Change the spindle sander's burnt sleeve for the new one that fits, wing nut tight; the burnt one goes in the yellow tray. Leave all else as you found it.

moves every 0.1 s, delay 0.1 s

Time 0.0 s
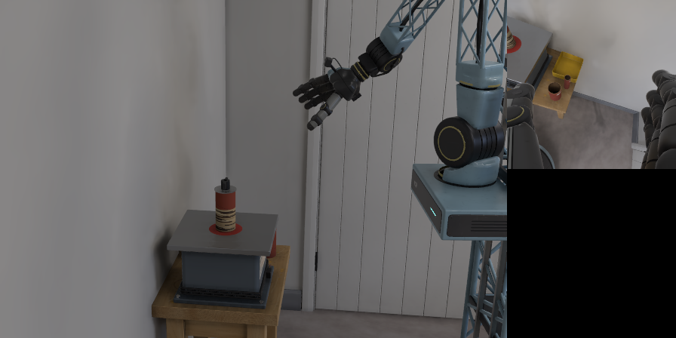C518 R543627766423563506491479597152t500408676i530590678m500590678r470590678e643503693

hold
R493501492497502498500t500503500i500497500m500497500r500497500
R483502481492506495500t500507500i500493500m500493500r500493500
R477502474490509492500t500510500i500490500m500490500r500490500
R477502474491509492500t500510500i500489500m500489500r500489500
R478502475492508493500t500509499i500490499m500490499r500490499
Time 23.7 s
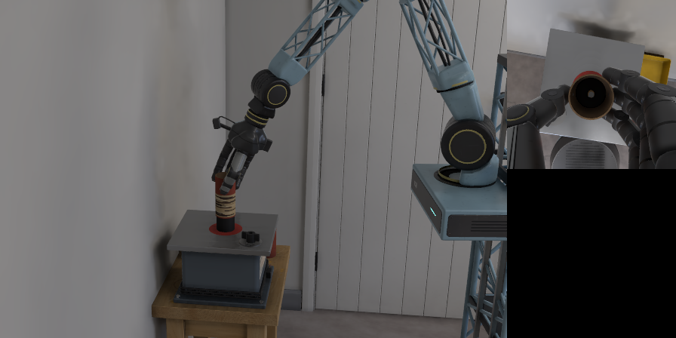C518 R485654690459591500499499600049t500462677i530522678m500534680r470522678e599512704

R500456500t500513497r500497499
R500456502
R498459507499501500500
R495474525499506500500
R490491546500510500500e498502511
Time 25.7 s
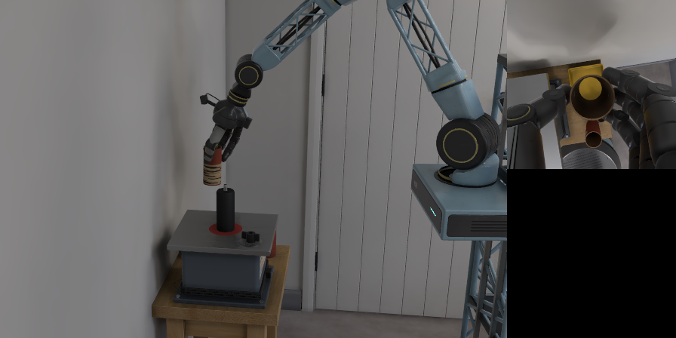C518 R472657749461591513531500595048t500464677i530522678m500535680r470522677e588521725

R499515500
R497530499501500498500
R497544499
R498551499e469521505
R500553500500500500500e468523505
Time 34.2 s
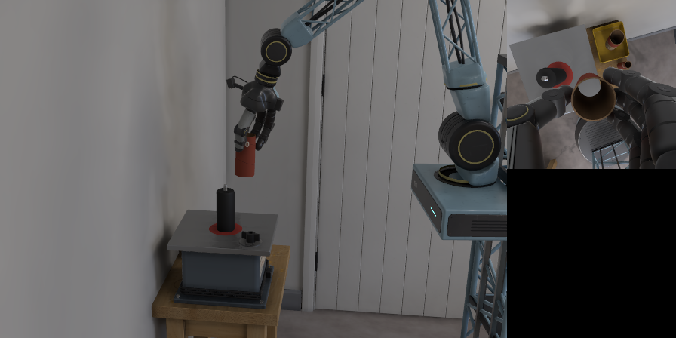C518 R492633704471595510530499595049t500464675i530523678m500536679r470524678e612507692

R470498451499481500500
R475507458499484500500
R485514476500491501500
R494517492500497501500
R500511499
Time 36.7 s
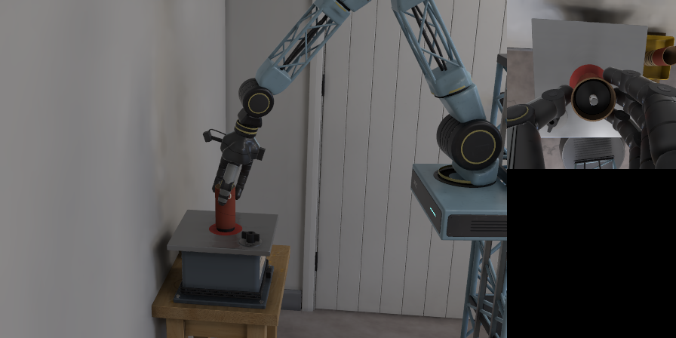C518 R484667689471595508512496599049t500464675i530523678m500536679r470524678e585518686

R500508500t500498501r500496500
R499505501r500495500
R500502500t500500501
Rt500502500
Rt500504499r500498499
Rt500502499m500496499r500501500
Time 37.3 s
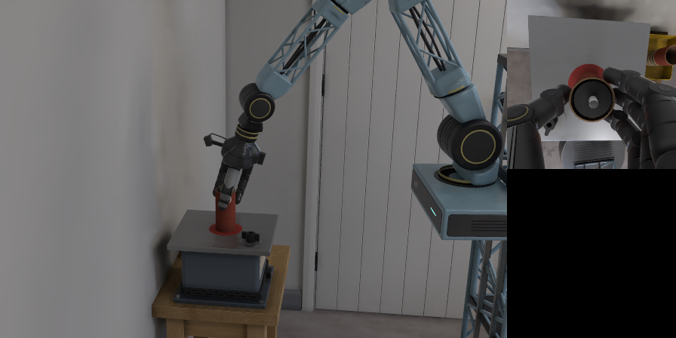C518 R484669689471595508512496599050t500462676i530523678m500535679r470522678e583518687

Rt500501500m500499500
R500499500t500499500i500501500m500501500
Rt500498500
Rt500498500i500502500m500501500r500501500
Rt500498500i500502500
R499498500t500496500i500504500m500503500r500504500
R500489500t500494500i500509500m500506499r500510500
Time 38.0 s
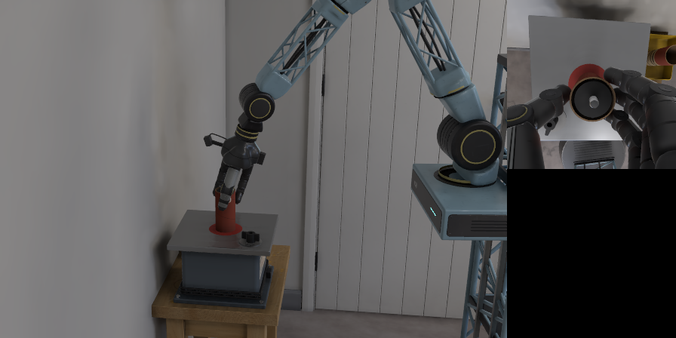C518 R484668689471595508512496599055t500459676i530526678m500538679r470523678e584518687

R500480500t500491500i500515500m500508499r500514499
R500474500t500491499i500517500m500508499r500520499
R500474500t500494500m500505500r500515500
R500475500t500498500m500501500r500509500
R500477500t500501500m500499500
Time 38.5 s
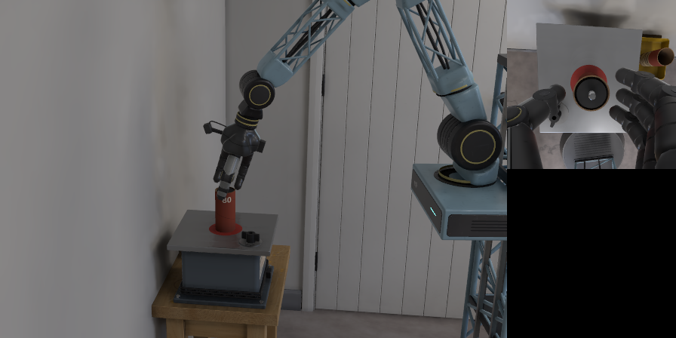C518 R484656689471595508512496599073t500450676i530544678m500546678r470544678e591514688

R500485500t500502500
Rt500503500
Rm500499500
hold
R501499498500501499500i500498500m500498500r500498500
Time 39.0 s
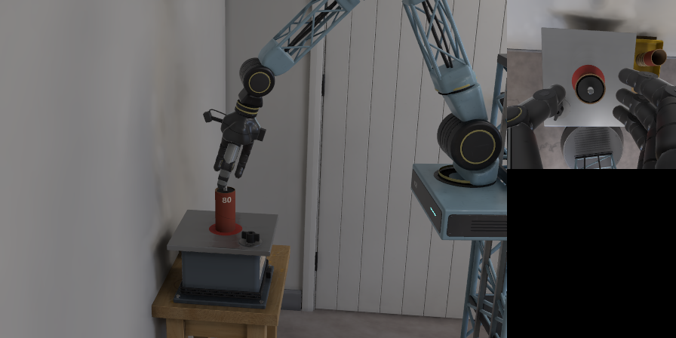C518 R484652689471595508512496599070t500452676i530544678m500545678r470545678e594513689

R508496488497504496500t500505500i500495500m500495500r500495500
R517493476493509491500t500508500i500491500m500492500r500491500
R526496465492513487500t500511500i500489500m500489500r500489500
R530503460493514485500t500512500i500495500m500489500r500490500
R527516461495512485500t500506500i500495500m500494500r500495500
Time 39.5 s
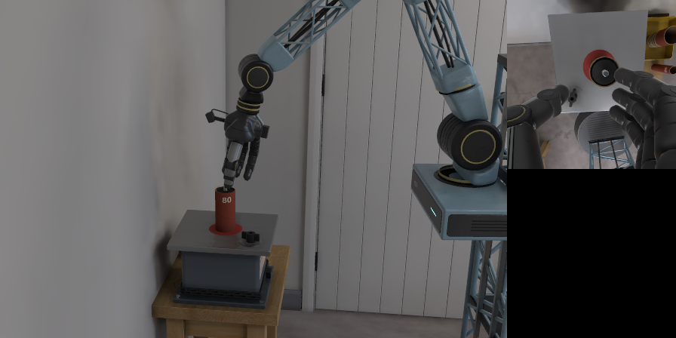C518 R494651676488599502528501596049t500462676i530534678m500535678r470534678e595513686

R522528469497509488500i500499500m500499500r500499500
R513540482498505492500t500504499i500495500m500498500r500498500
R506545493499502496500t500503499i500498500r500499500
R502541499t500503499e474515500
R500532500t500501500i500499500r500499500e480512501
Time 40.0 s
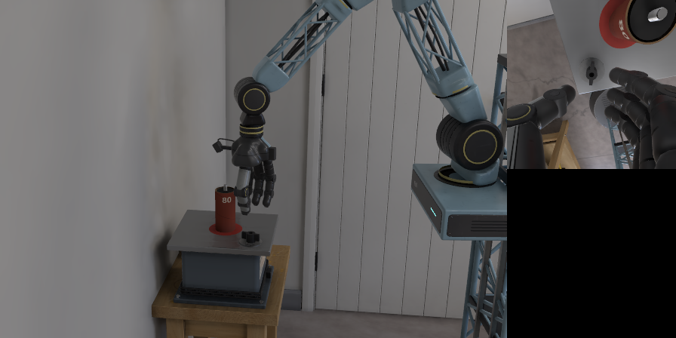C518 R501669668500600500537500593041t500467676i530531678m500531678r470531678e582520682

R500517500e489506501
R501506500
hold
hold
R499508501
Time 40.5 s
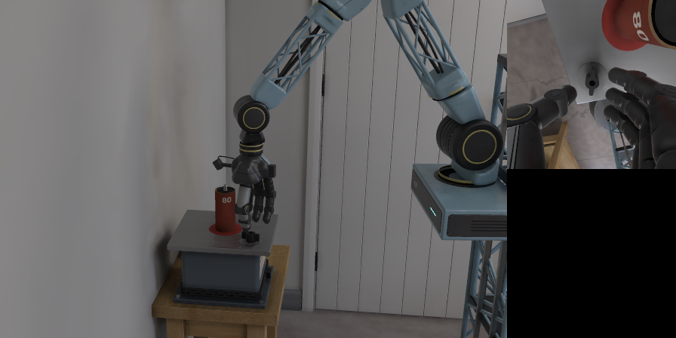C518 R501675667500600500537500593040t500467676i530530678m500530678r470531678e579521682

R499517502
R499519501
R500516501
R501513500
R500512500
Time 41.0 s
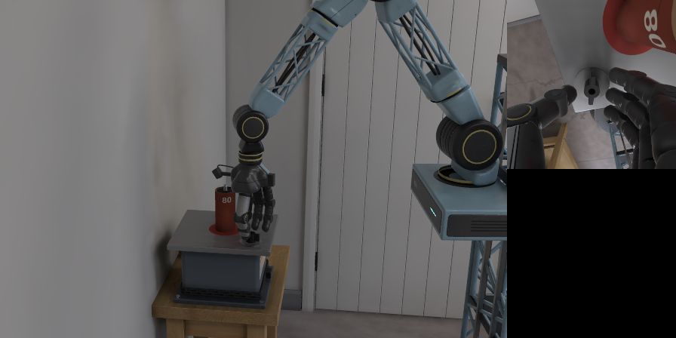C518 R501683668500600500537500593040t500467676i530530678m500530678r470531678e573525681

R500508500
hold
hold
hold
Rt500508500m500496501
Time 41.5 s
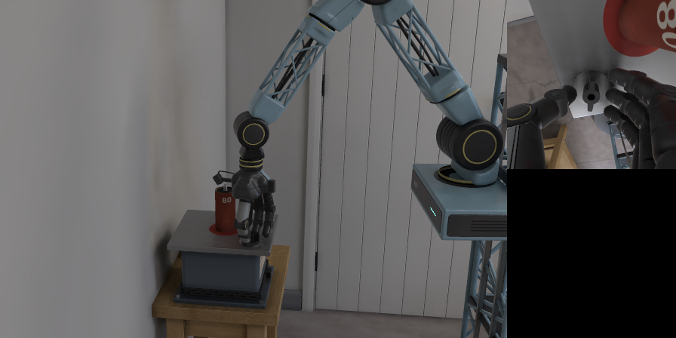C518 R501685668500600500537500593040t500467676i530530678m500530678r470531678e572526681

Rm500494499
Rm500493499
Rm500492499
Rm500494499
Rm500494499
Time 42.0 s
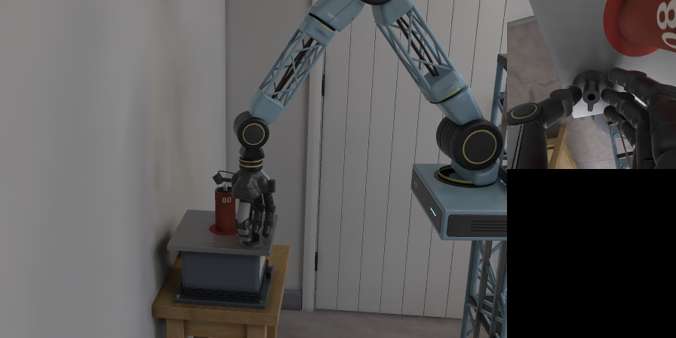C518 R501685668500600500537500593023t500475676i530530678m500521678r470531678e572526681

Rm500493499
hold
Rt500501500m500494498
Rt500502500
Rt500503500m500495498
Rt500504499
R500499500t500505499
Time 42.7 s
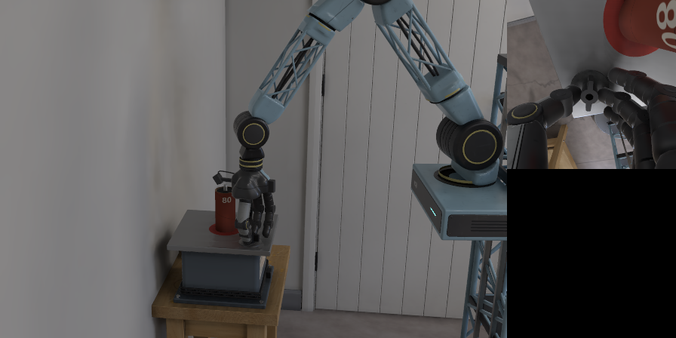C518 R501685668500600500537500593020t500475676i530530678m500518677r470531678e572526681

R500494500
R500486500
R500470500
R500454500
R500442500
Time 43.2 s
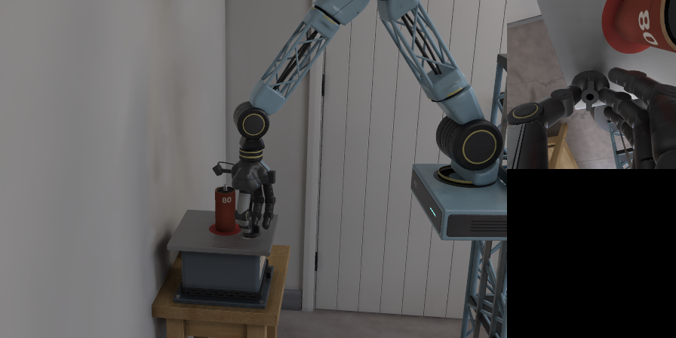C518 R501674668500600500537500593020t500475676i530530678m500519677r470531678e580521682

R499440502500498500500
R492447509500488500500
R485457518500477499500
R480476526500468499500
R477491529500463499500e487506521
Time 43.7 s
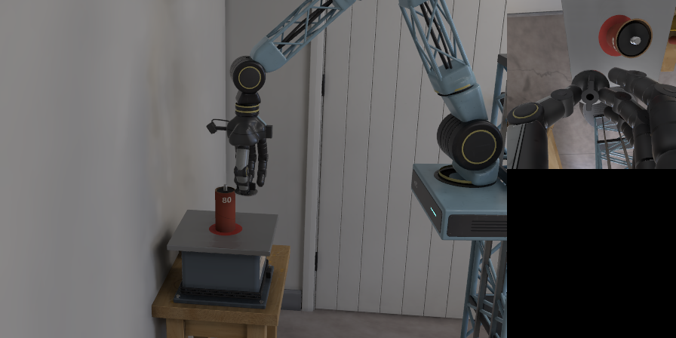C518 R496649674499600500508500600020t500475676i530530678m500519677r470530678e591515687

R477500530500462499500e482509523
R476501531500462500500
R477500529500463500500
R483503521500472500500
R491507512500484500500
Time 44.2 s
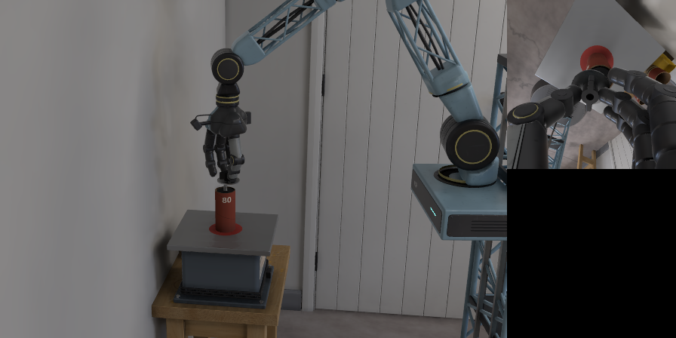C518 R483650689501600500444500583020t500475676i530530678m500519677r470530678e581520698

R497507505500493501500
hold
hold
hold
R501500500500500499500
R502500501499500498500
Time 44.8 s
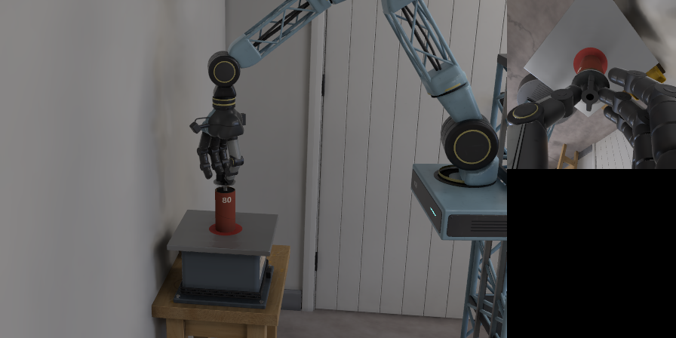C518 R483651690500600500441500581020t500475676i530530678m500519677r470530678e580520699

R501501501
R500502501
R500504500
R500506500
R500506500
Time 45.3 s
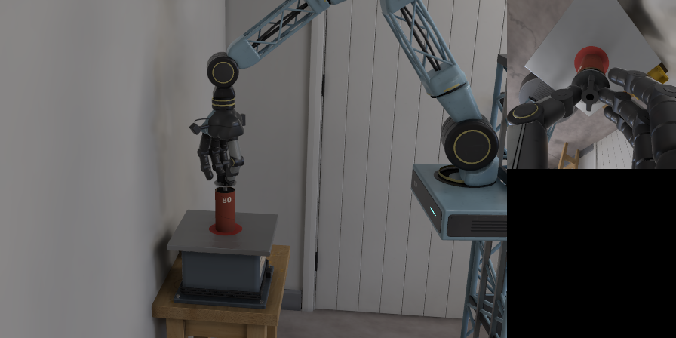C518 R483653690501600499442501581020t500475676i530530678m500519677r470530678e579521699

R500505500
R500504500
R501504500
hold
R500501500
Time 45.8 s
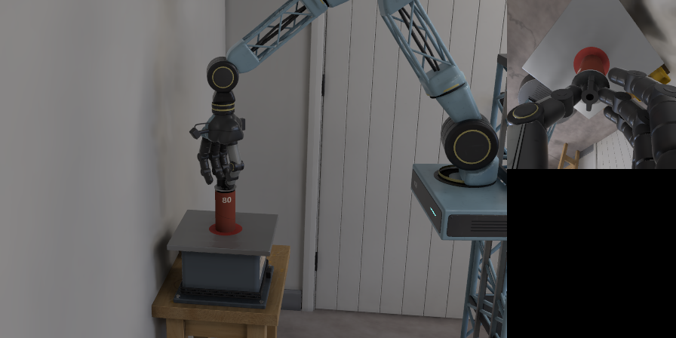C518 R483655690501600499442501581020t500475676i530530678m500519677r470530678e578522699

R500501500
hold
Rt500500499m500496499
Rt500500499m500499500
R500500500t500499500m500501500
Ri500501500r500501500
Rt500499500i500502500m500501500r500502500
Rt500499500m500501500
R500499500501500501500t500497500i500504500m500503500r500504500
R497499501t500492500i500507500m500509500r500507500
R492499501t500490500i500508500m500513500r500508500
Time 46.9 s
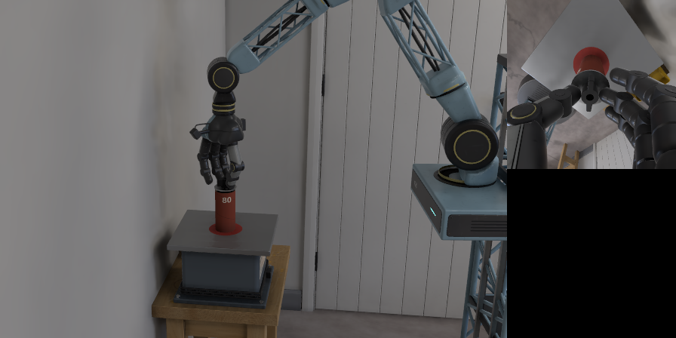C518 R482655690500600500441500581032t500470676i530536678m500525678r470536678e578522699

R481500503i500505500r500505500
R473501505i500501500r500502500
R474501513i500499500r500499500
R480501522500500501500i500497500r500498500
R493500530i500497500r500497500
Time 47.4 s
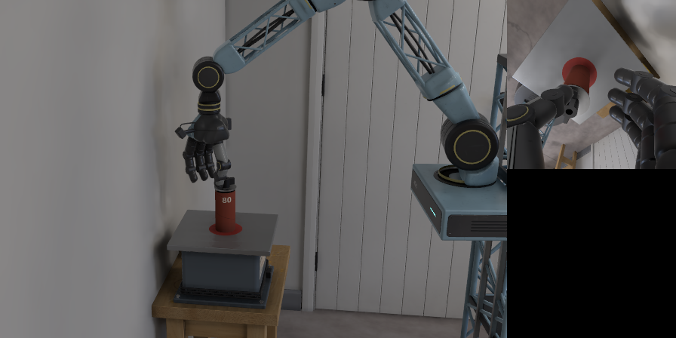C518 R471655696500600500442500581049t500461676i530538678m500534678r470538678e571527701

R506500530t500502499i500497500m500501500r500497500
R520500523t500503499r500497500
R528500513i500498500
R530499498
R527500485
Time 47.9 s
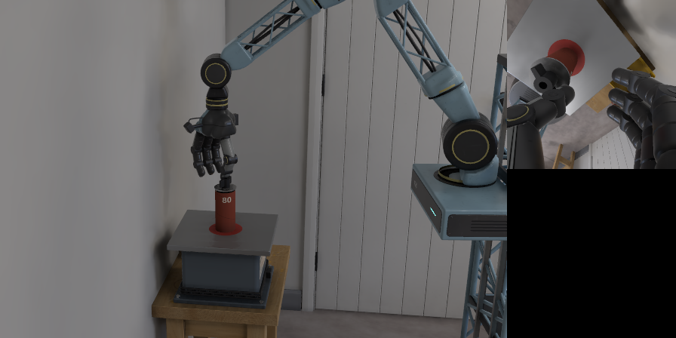C518 R480655704500600500442500581046t500465675i530535678m500535678r470535678e577523704

R516500474
R504500470t500498501e501498492
R489501472t500497501
R479501479
R472501491
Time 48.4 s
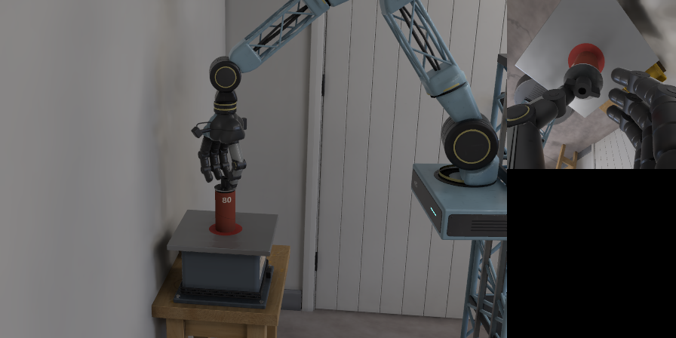C518 R481656692500600500441500581048t500464676i530534678m500535678r470535678e577522700

R470500504t500498500
R476500519
R486500528t500501500
R501500531
R514500528t500504500
